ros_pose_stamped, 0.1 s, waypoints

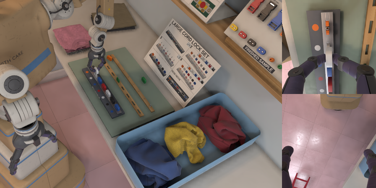R 388 -130 350, 0 0 -100, 0 100 0, 126, tips 0 -74 146, 0 74 147. L 68 458 81, 0 0 -100, 34 94 -1, 5, tips 0 11 145, 0 -10 146. Base. Camera 812 -316 1153, -33 57 -75, 77 63 14
right_pose: {position: {x: 0.3880, y: -0.1299, z: 0.3497}, orientation: {x: 0.000, y: -1.000, z: 0.001, w: 0.001}}
right_gripper: {position: 0.1261}
right_thumb: {thumb_x: 0.0000, thumb_y: -0.0744, thumb_z: 0.1461}
right_index: {index_x: 0.0000, index_y: 0.0736, index_z: 0.1467}
left_pose: {position: {x: 0.0676, y: 0.4583, z: 0.0808}, orientation: {x: -0.170, y: -0.985, z: 0.003, w: 0.001}}
left_gripper: {position: 0.0045}
left_thumb: {thumb_x: 0.0000, thumb_y: 0.0114, thumb_z: 0.1448}
left_index: {index_x: 0.0000, index_y: -0.0097, index_z: 0.1459}
base: {forward: 0.0000, left: 0.0000, turn_left: 0.000}

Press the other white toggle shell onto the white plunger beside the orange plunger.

right_pose: {position: {x: 0.3878, y: -0.1296, z: 0.3499}, orientation: {x: 0.000, y: -1.000, z: 0.001, w: 0.000}}
left_pose: {position: {x: 0.0654, y: 0.4574, z: 0.0729}, orientation: {x: -0.167, y: -0.986, z: 0.002, w: 0.001}}
left_gripper: {position: 0.0000}
left_thumb: {thumb_x: 0.0000, thumb_y: -0.0071, thumb_z: 0.1349}
left_index: {index_x: 0.0000, index_y: 0.0191, index_z: 0.1291}
base: {forward: 0.0004, left: 0.0000, turn_left: -0.001}
